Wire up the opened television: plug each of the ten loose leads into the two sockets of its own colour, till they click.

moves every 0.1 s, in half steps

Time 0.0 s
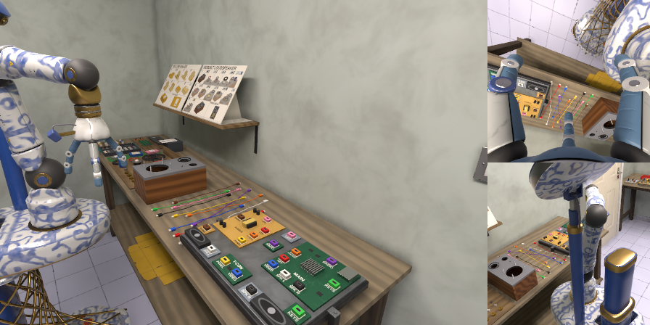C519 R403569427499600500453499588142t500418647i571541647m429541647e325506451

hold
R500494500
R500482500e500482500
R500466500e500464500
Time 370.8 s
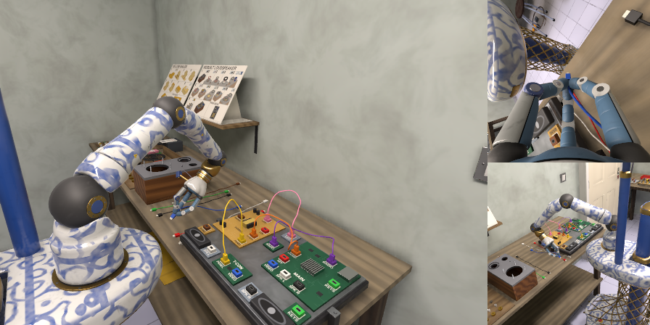C519 R442627477448572455554569548000t500492645i507504646m494502645e447532452

R500420500533498461500
R501408503533500461500
R505398504533500461500
R507388505531500460500
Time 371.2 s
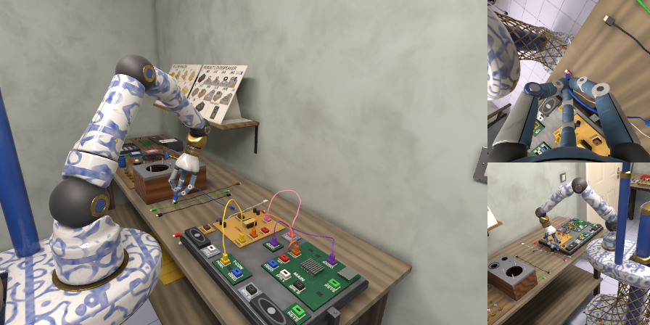C519 R444610478469591474568540561000t500491645i507504646m494502645e433505435

R508382507531500462500
R510378508530502464500
R510376508526502469500
R509378510519502477500
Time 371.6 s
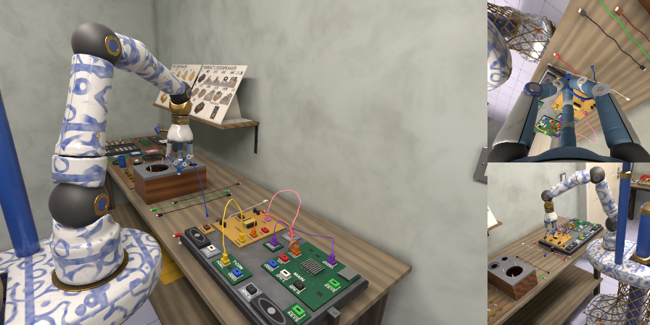C519 R447580481497600498576503565000t500491645i507504646m494502645e422491412

R513380511509506488500
R516380510501508498500
R521380506497508501500
R527384495497508501500
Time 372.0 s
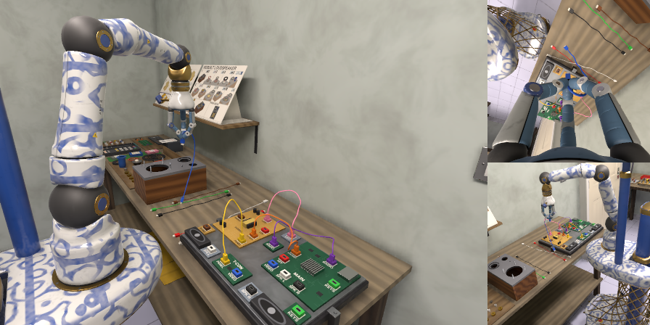C519 R451553482500600501579499561000t500491645i507504646m494502645e421489406

R542396477498508499500
R558410457498510499500
R572436437497510501500
R579462422499510502500
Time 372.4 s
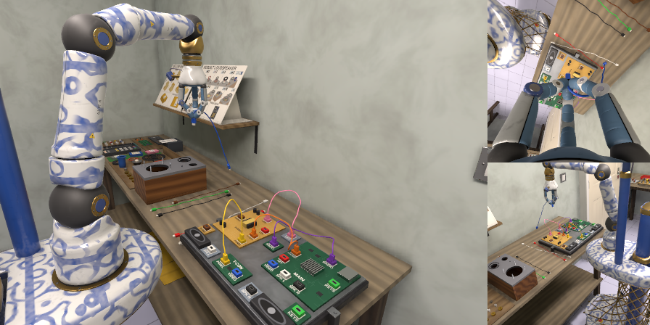C519 R464536472500600501583499555000t500491645i507504646m494502645e423488403

R583482413499510502500
R583494411498508499500
R585500412498508499500
R583500411498510499500
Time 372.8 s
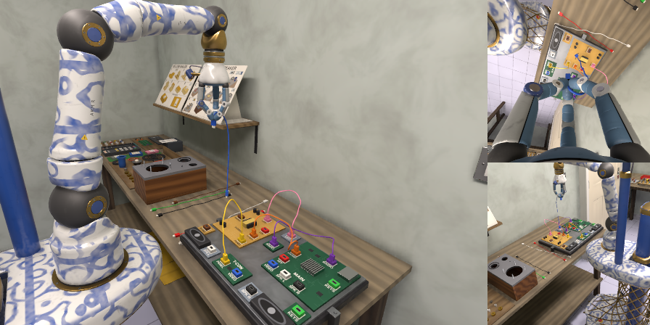C519 R483535452499600501587500549000t500491645i507504646m494502645e425487397

R584500409498510499500
R584500409498510499500
R583500411498510499500
R581500410499508497500
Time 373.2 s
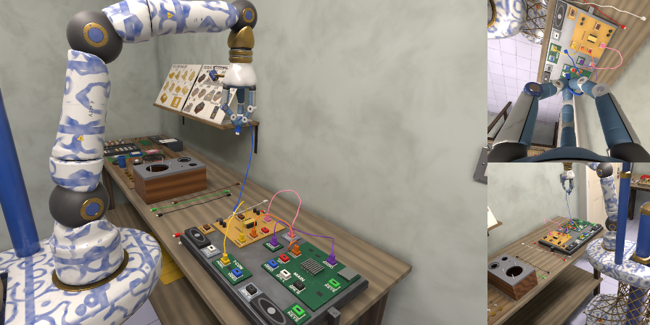C519 R501535433499600501590500543000t500491645i507504646m494502645e429488397

R581500410499508497500
R583500411498510499500
R585500412498510499500e559520524
R583506413498510499500e564524517
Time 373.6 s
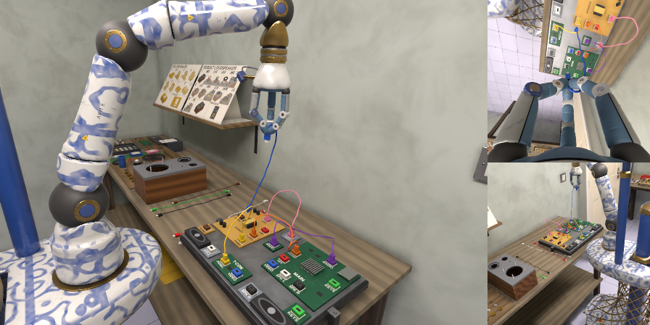C519 R520535413499600501593501536000t500491645i507504646m494502645e441491400

R574528418499508497500e560524505
R563554427499508497500
R535584455499508497500
R507608481498506499500
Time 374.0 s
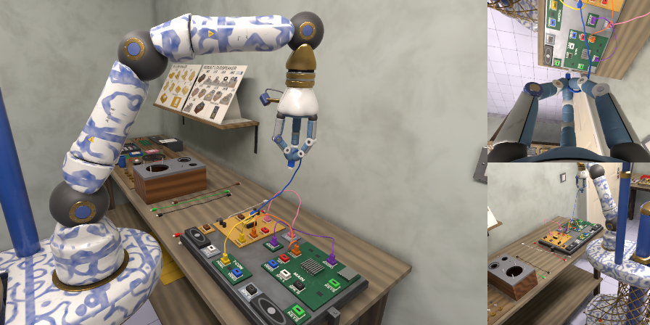C519 R531549400499600500595500530000t500491645i507504646m494502645e450495400

R483616500500504500500
R466616507501504498500
R443604509
R426592511
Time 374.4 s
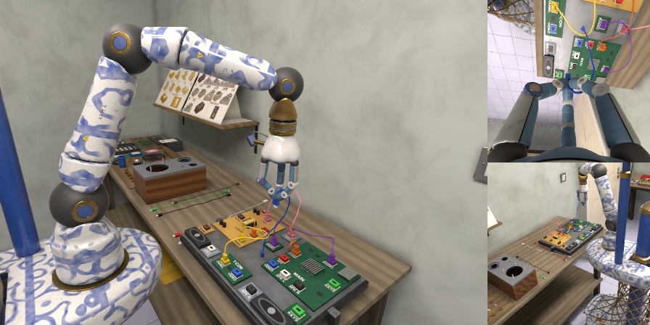C519 R521574401500600500596500528000t500491645i507504646m494502645e444492399

R419586511
R419584511
R428582510
R440582508
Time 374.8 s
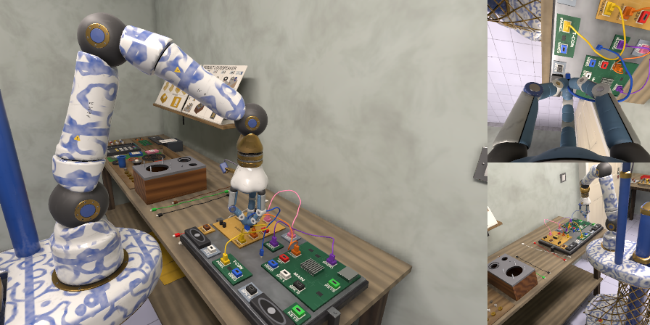C519 R505593403501600500596499528000t500491645i507504646m494502645e435489396

R459578507
R475574504
R489566502
R494556500
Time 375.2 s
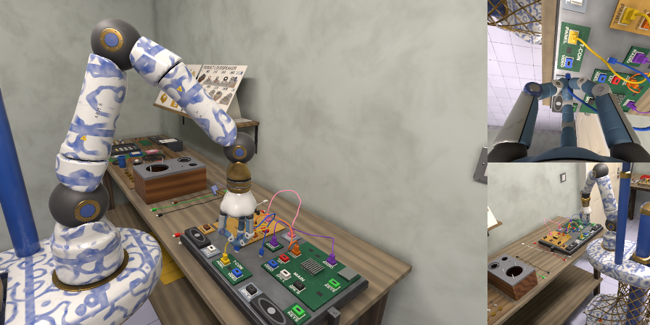C519 R500608403500600500596500528000t500491645i507504646m494502645e439490399

R498544499
R500532500
R500516500
R500504500
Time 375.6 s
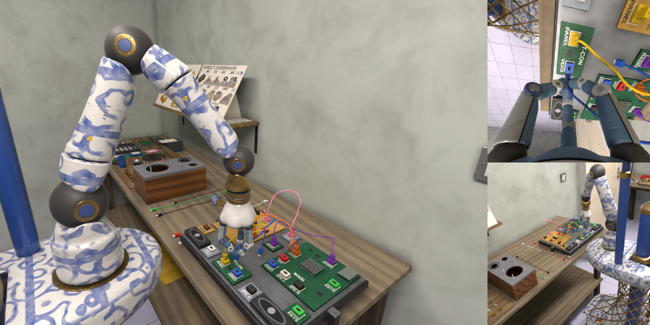C519 R500614403500600500596500528000t500491645i507504646m494502645e443493402

hold
hold
R500500500
hold
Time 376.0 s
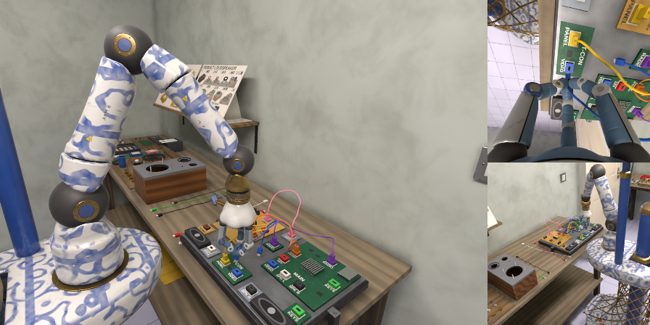C519 R500614403500600500596500528000t500491645i507504646m494502645e443493402

hold
hold
hold
hold
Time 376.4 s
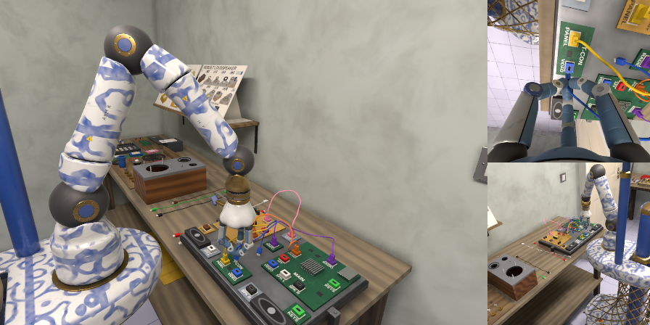C519 R500614403500600500596500528000t500491645i507504646m494502645e443493402

hold
hold
hold
hold
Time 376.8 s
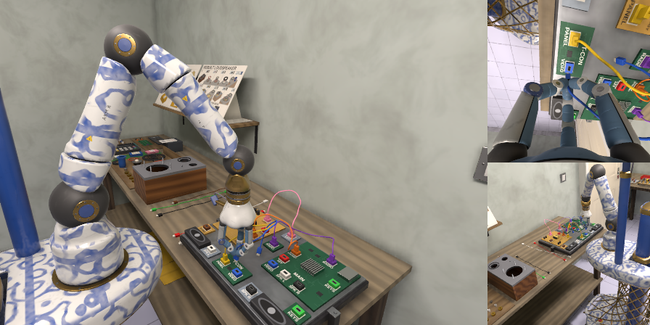C519 R500614403500600500596500528000t500491645i507504646m494502645e443493402

hold
R499508502500506500500t500501503i497498499m502503500
R499516504500512500500t500501504i495497498m502504500
R501520504500516500500t500503503i494496497e511510521
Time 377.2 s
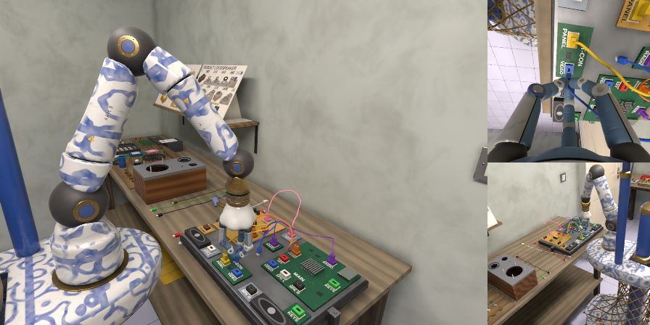C519 R499617404500600500597500522000t500492648i507505647m494505646e444493403

R501520504500518500500t500501502m501500500
R501518503500514500500t500501499i496497498m501498499
R503518499500508500500t500500498i497497498
R503514499i498498498
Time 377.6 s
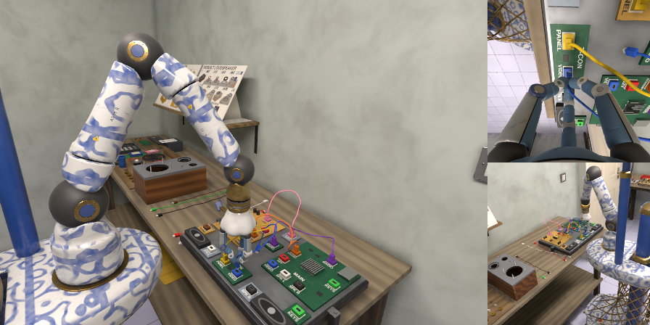C519 R500620404500600500599500514001t500491649i507505647m493504646e447495407

R503508499
R501504498t500502498
hold
hold
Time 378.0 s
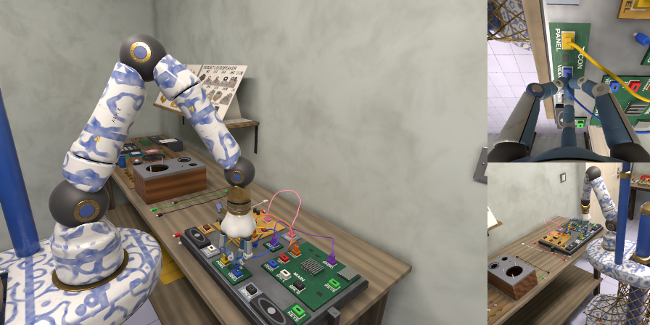C519 R500622404500600500599500513001t500490648i507504646m494504646e448496407

hold
Rt500502499
hold
hold
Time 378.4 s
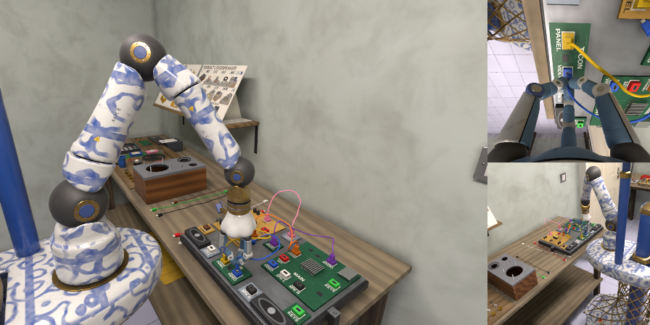C519 R500622404500600500599500514001t500490648i507504646m494504646e448496407

hold
hold
R503498492515500505500
R504498484529498513500
R507498481533498514500
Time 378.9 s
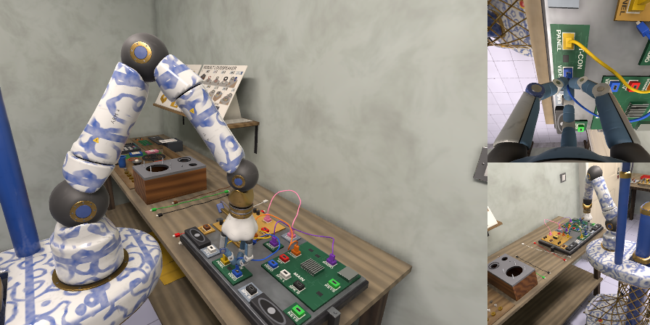C519 R500621403495599511599503514001t500490648i507504646m494504646e452496402

R505498485530498511500
R503498492519500505500
hold
R500500500
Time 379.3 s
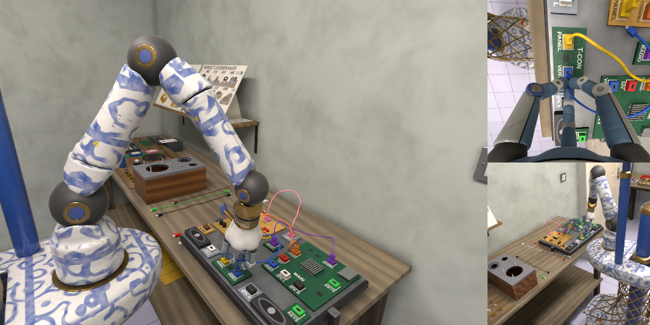C519 R501621401490596525599506515001t500490648i507504646m494504646e457498397

hold
hold
hold
hold
R499502502
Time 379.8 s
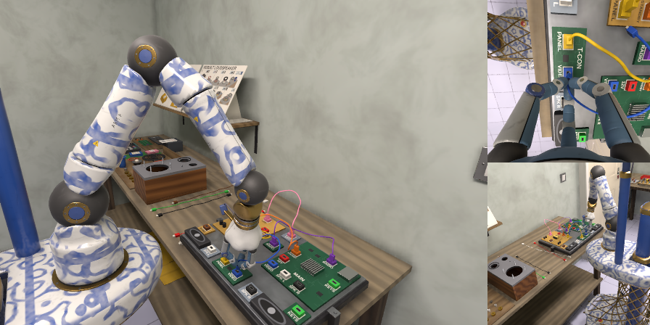C519 R501621401490596525599506515001t500490648i507504646m494504646e457498397

R499504502
R500504500
hold
R501502498
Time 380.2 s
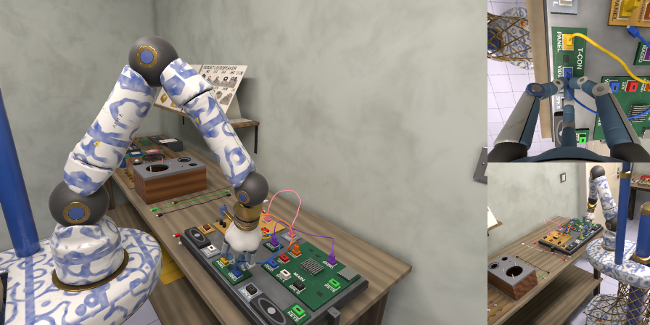C519 R501622401490596525599506515001t500490648i507504646m494504646e457498397

hold
R500502500
R501502498
R503502499500496500500
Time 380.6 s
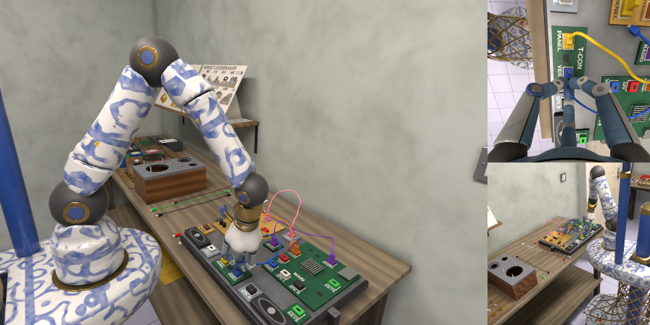C519 R501622401490596525599506515001t500490648i507504646m494504646e458498397

R504502499500482500500i496498499
R504502499500470500500i494497498
R504502499500464500500i492496497
R504502501500460500500i491496496
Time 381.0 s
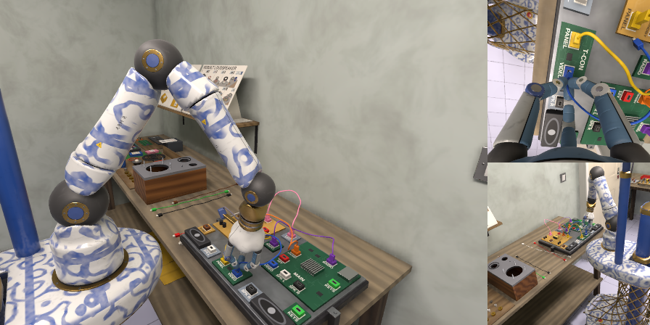C519 R502622401485596522593506537001t500490648i507503646m494504646e460499397

R506502502499460502500i489496495
R506502502497462501500i488496494
R503502503498468499500i487497493
R501502503501476498500i487497492
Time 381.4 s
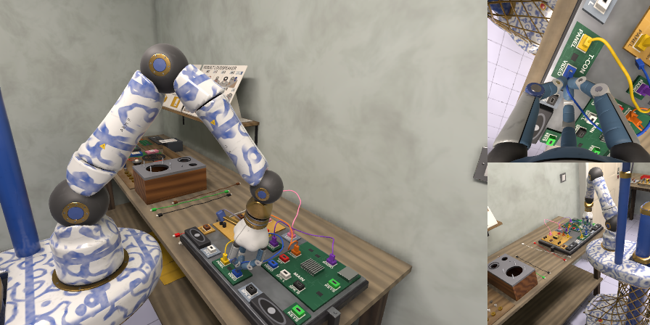C519 R503623401480596517580506560000t500489648i506503646m494503646e462501398

R500504500500488500500i486497491
R499504502498496499500i489498493
R495502507492502493500i497499498
R490500509486506484500i499499499
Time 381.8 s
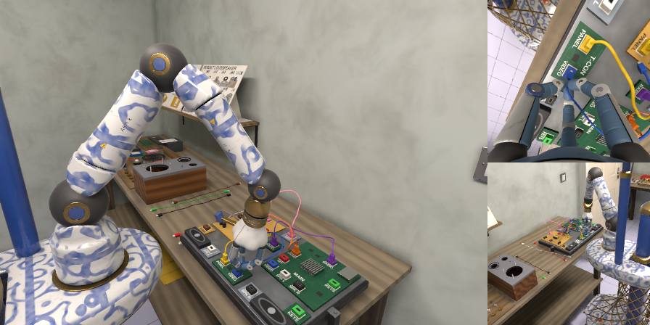C519 R502623402483598513579506562000t500490647i505504645m493504646e461501399

R490498509485508482500i500499500
R490500511483508481500i501498500
R489500513483508481500i501497501
R489502513485508484500i502496501
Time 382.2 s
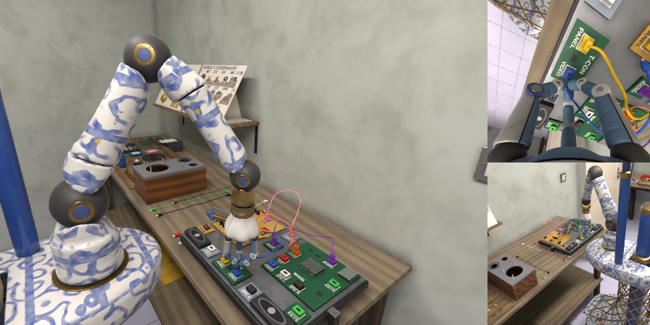C519 R501623403496600503582502557000t500491647i505504645m492504646e452497403

R493504508489504490500i502495502
Rt500503498i503495502
Rt500505498i504495502
Rt500504498
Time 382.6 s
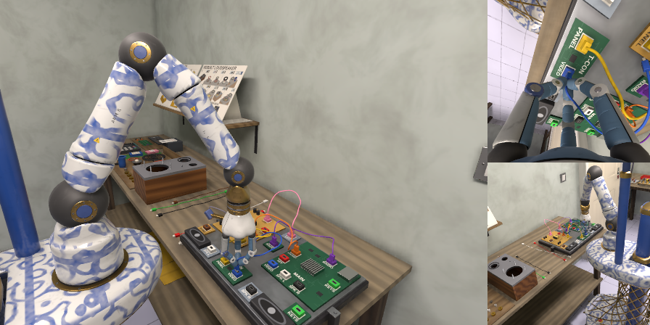C519 R500622404501600499583500556001t500489648i505502645m492503646e449496405

Rt500503499i505497502
R498506499
R498504499i506498501
R498500499i507499501
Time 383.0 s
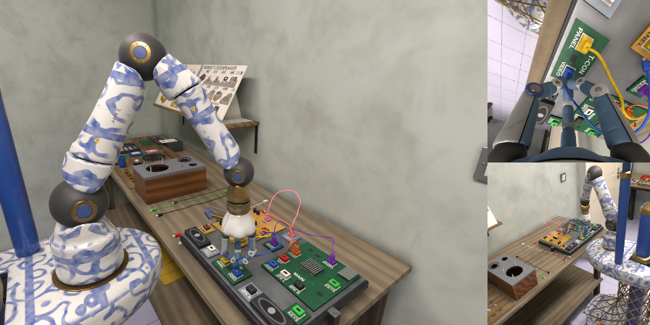C519 R500622404501600498583500556001t500489648i505503646m492503646e449496405

R498496499i507500501
R500494500i502500500
Ri496500499
R503496499i494501499
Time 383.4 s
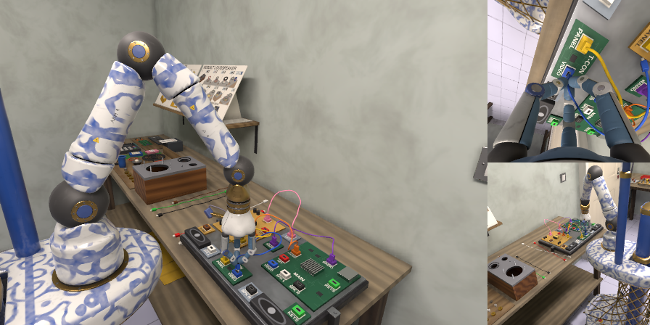C519 R500621404500600498583501556001t500490648i509503646m494504646e448495404

hold
Ri494500498
Ri496500498
Ri497500499
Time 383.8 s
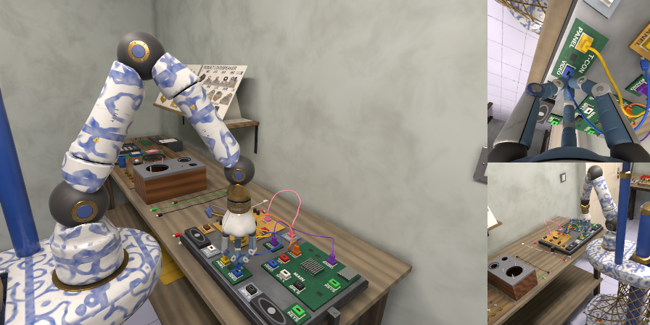C519 R500621404500600498583500556001t500491647i508503646m493505646e448495404

R497500501498500499500
R493502508485502495500
R486502516470502489500
R484500520467500486500
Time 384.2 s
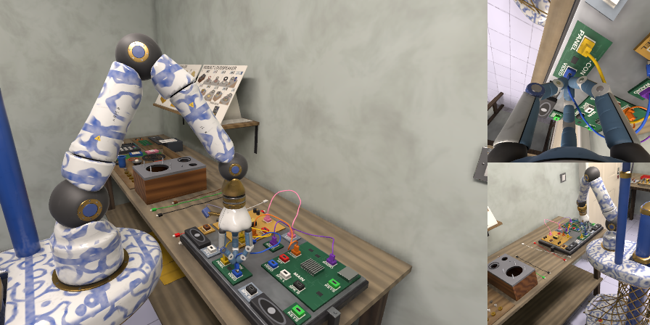C519 R498621406506599484584504555001t500491647i508503647m493505646e445496410

R488500517472500488500
R493500508483502494500
hold
hold
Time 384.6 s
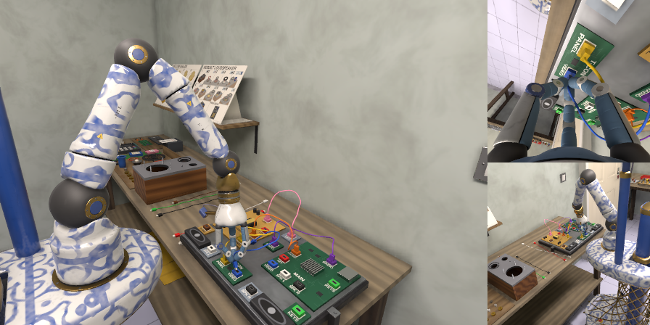C519 R497621407510596474584506554001t500491647i508503647m493505646e440497419

R503500499
R503502497
R504504495
R501504496
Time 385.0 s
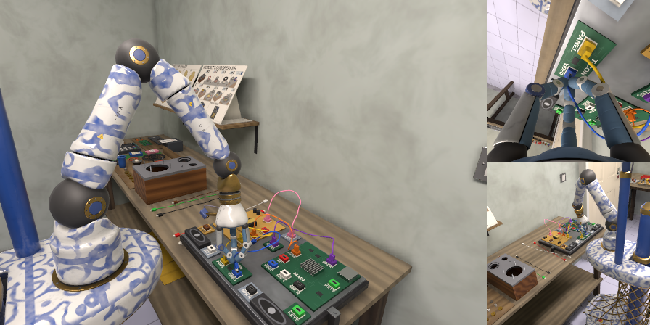C519 R498622406510596474584506554001t500491647i508503647m493505646e441498419

hold
R500502500
R499502502
R499502502500496500500
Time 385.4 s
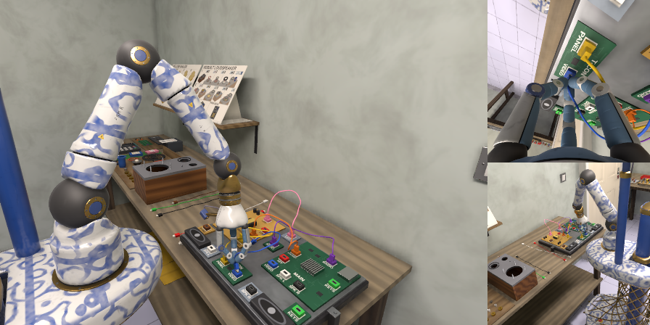C519 R498622406510596474584506554001t500491647i508504647m493505646e441498419

R497502503500486500500m503497498
R495502502500476500500m504496498
R496500501501480498500m505495497
R498498499501488498500m506494497
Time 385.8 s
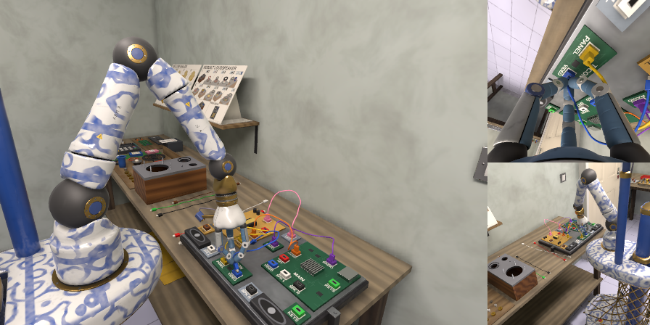C519 R497622407514596476576505565001t500490647i507504646m494504646e440497417

Rm507494496
Rm508493496
Rm509494495
Rm509494494
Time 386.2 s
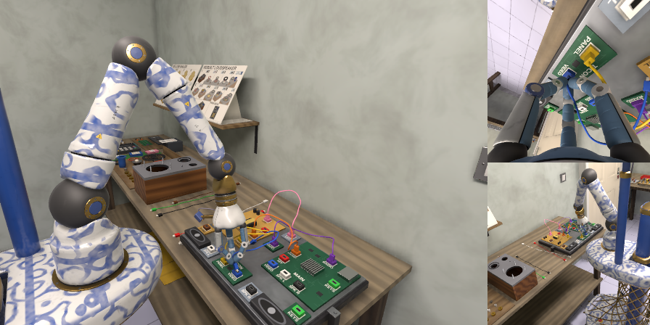C519 R497622407515596476575505566001t500489648i507504646m494502646e440496417

R500502500m509496493
R503504499501500503500m508497494
R505504493508500507500m506498494
R508502490517502512500i498499499m503500497
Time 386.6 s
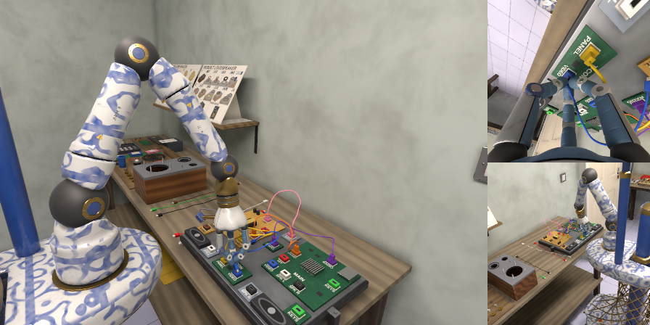C519 R498623406512597479575505566000t500490648i507504646m496502644e442496415

R509500486521502514500i497498498m501500500
R510498489522502515500m499500501
R510498489522502515500i496497498
R509500488521502514500i494496497
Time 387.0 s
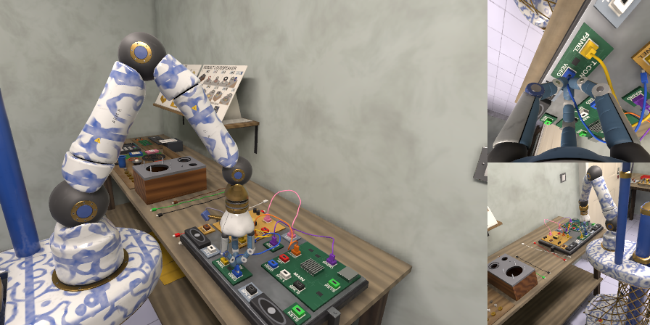C519 R500622404500600496576503565000t500490648i507504646m495503644e449495405

R505502491512500509500i493495496
Ri491494495
Ri490494494m500501501
Ri489493493
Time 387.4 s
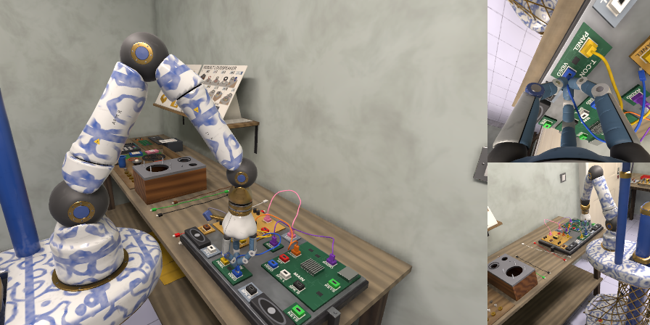C519 R500622404497600500576502565000t500490648i507504646m495502645e451496402

R501504498500500500500i488492492
R500504500m500502502
Ri487491491m499503502
R497500501496502499500i486491490m499504502
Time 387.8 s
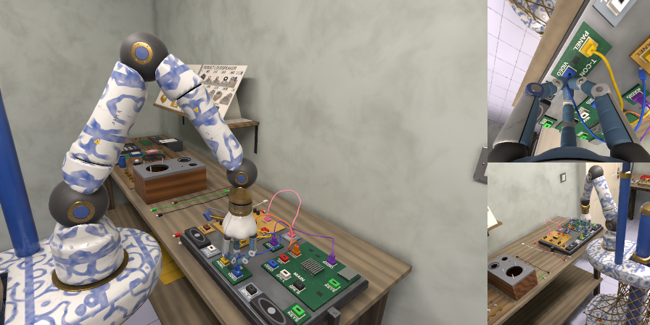C519 R500622404497600500576502565000t500490648i506503646m495502645e451496402

R494492504492504497500i492495495m499505502
R490490509486508493500i497498498m500503501
R489492513475512487500i499499500m502500499
R488496517470514483500m502498498e460504564
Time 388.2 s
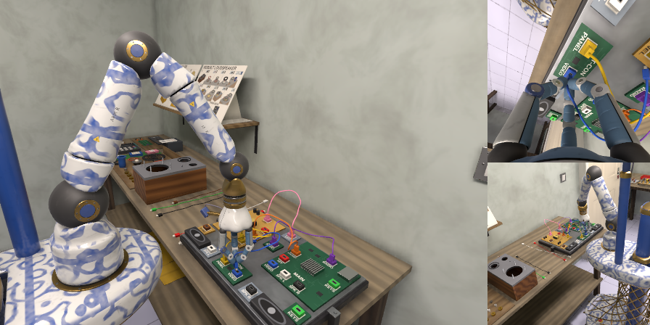C519 R498620405504599486581505559001t500489648i506503646m492505647e446495407

R489498517474514484500i500499500e461508567
R491498512481510489500e472508547
R497498503e486504521
hold
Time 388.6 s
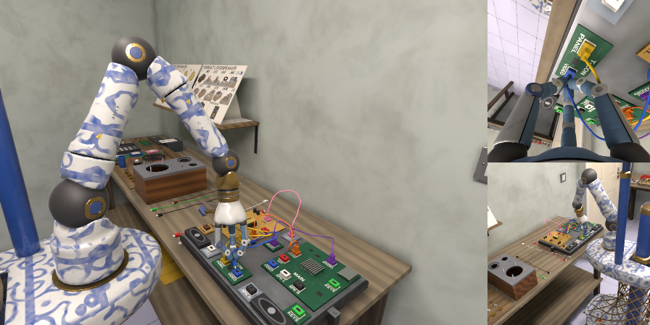C519 R497620407510596475584505554001t500489648i506503646m492504647e440496417

hold
hold
R505506498
R508510495
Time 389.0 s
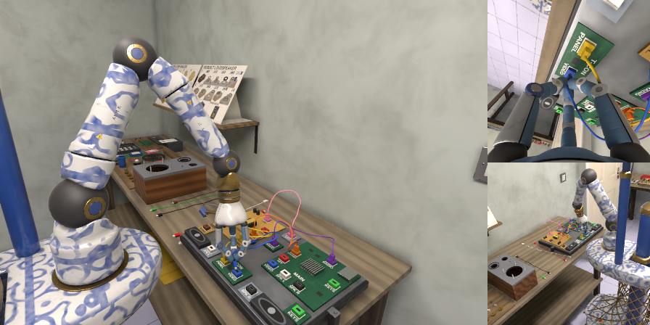C519 R498621406510596474584506554001t500489648i506503646m492504647e440497417

hold
R503502499
R500500500
hold
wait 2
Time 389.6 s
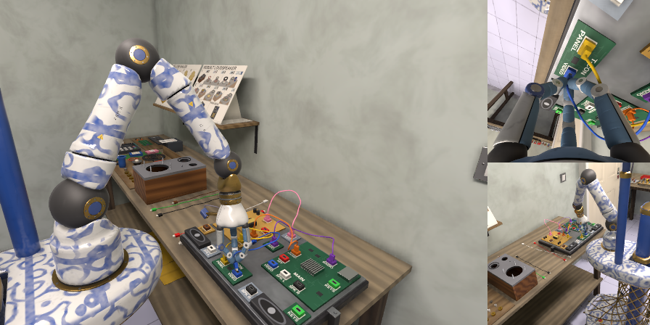C519 R498621406510596475584506554001t500489648i506503646m492504647e441497418

R501502498
hold
R503502499
hold
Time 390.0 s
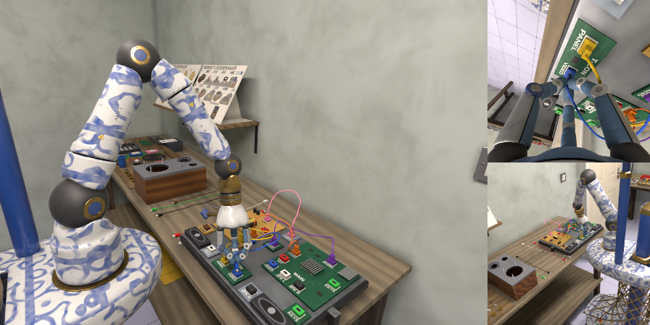C519 R499622406510596475584506554001t500489648i506503646m492504647e442498418

R500502500
R497502501
R497502501500496500500
R497502503500480500500
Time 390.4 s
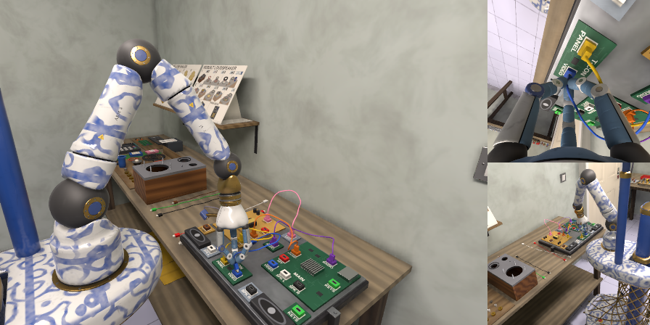C519 R498622406511596475582506557001t500489648i506503646m492504647e442498418

R495502502500464500500
R496500501501470498500
R498500499501482498500
hold
